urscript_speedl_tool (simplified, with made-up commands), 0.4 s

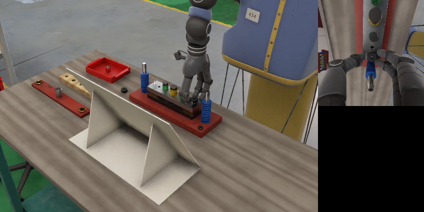R 116 699 1036, 0 100 1, 67 -1 74, 29, tips 0 -27 177, 15 26 178, -15 24 178. Camera 1651, -1 58 82, 100 1 0

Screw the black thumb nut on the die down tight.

speedl(in_tool([0.021, -0.014, -0.002, 0.00, 0.00, 0.00]), a=5)
rq_move(201)
set_thumb([0.000, 0.000, 0.000])
set_index([0.000, 0.000, 0.000])
set_middle([0.000, 0.000, 0.000])
